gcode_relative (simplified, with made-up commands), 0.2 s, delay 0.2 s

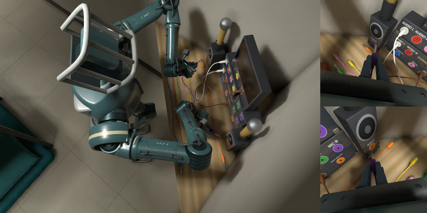R 468 -163 896, 63 -43 -65, -55 -83 2, 13. L 433 187 961, 62 44 -65, 57 -82 -1, 13. Base. Camera 247 -410 1981, -1 35 -94, 99 -10 -5

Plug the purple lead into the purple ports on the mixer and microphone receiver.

T1 G91 G1 X12.2 Y11.2 Z2.1 A0.1 B0.1 C8.3 S0.0
T2 G91 G1 X1.2 Y-30.1 Z9.4 A0.1 B0.1 C-8.3 S0.4
